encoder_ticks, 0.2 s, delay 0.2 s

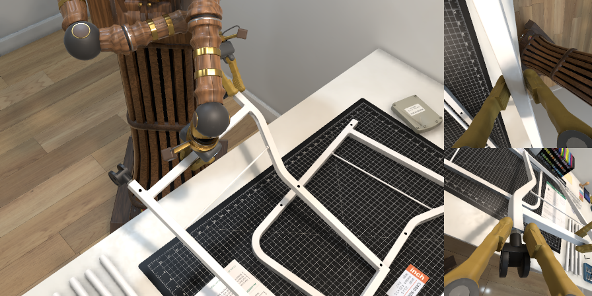R joints 71 -16 84 102 18 85 54, 346 252 997, 65 47 -59, 74 -55 38, 18. L joints 111 -12 -16 57 36 -74 129, 557 156 962, -26 -25 -93, -56 -75 35, 18. Torso joints 454. Camera 1299 251 1878, -65 -2 -76, -5 100 1
2851,1869,3002,3203,2248,3020,2667,18,3307,1915,1863,2694,2457,1210,3513,18,454

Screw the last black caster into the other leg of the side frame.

2850,1871,3001,3205,2247,3020,2668,7,3309,1914,1862,2695,2457,1208,3515,0,454
